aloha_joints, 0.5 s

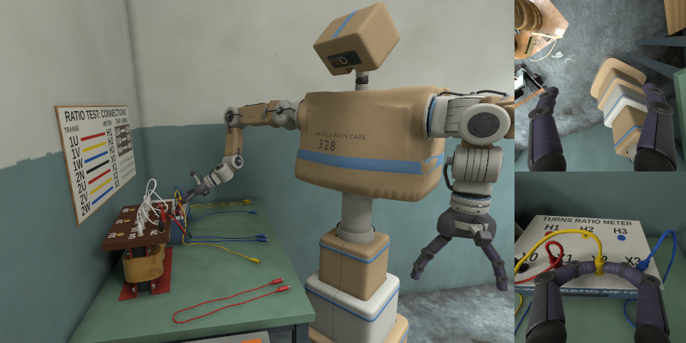R joints 23 93 -99 104 45 -40 -169, 293 -675 121, 68 -52 -51, -60 -80 1, 7, tips 0 -13 129, 0 11 130. L joints 101 61 -102 141 -84 1 -71, 251 330 182, 0 0 -100, 47 -88 0, 126, tips 0 75 146, 0 -74 147. Torso joints 533. Base. Camera 880 400 531, -69 -69 -23, -70 71 -3
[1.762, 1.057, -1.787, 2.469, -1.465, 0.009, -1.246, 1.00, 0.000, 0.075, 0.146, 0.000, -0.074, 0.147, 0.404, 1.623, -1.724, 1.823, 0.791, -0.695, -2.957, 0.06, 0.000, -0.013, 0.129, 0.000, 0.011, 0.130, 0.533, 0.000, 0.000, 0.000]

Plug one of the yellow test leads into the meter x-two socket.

[1.763, 1.055, -1.787, 2.466, -1.465, 0.010, -1.246, 1.00, 0.000, 0.075, 0.146, 0.000, -0.074, 0.147, 0.393, 1.576, -1.731, 1.772, 0.803, -0.693, -2.947, 0.00, 0.000, 0.003, 0.118, 0.000, -0.014, 0.111, 0.532, 0.000, 0.000, 0.000]
